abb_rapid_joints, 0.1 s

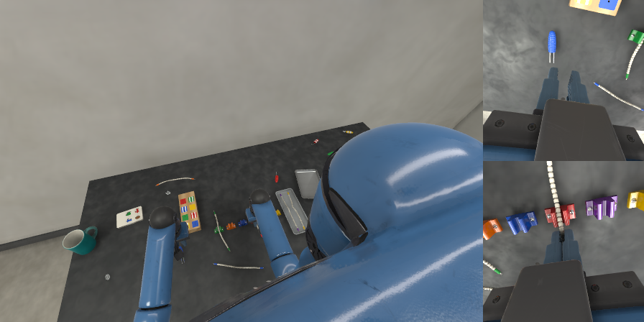R joints 21 -11 100 0 -89 -1, 347 -319 40, 0 -1 -100, -34 -94 0, 5. L joints -32 10 94 0 -104 12, 431 -4 134, 0 0 -100, -34 -94 0, 17. Torso joints 805. Base. Camera 92 -45 927, 51 -38 -77, -59 -81 0
T_ROB_R: MoveAbsJ [21.0,-10.7,99.6,-0.3,-88.7,-1.0], vmax, fine, tool0;
T_ROB_R: g_MoveTo 5.4;
T_ROB_L: MoveAbsJ [-32.1,9.5,94.2,-0.1,-103.7,12.4], vmax, fine, tool0;
T_ROB_L: g_MoveTo 17.3;
Set_torso [805.4];
Set_base [0.0,0.0,0.0];

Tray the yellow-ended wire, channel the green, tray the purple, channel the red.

T_ROB_R: MoveAbsJ [21.1,-10.8,97.9,-0.3,-86.8,-1.1], vmax, fine, tool0;
T_ROB_R: g_MoveTo 17.4;
Set_base [0.1,0.0,0.0];
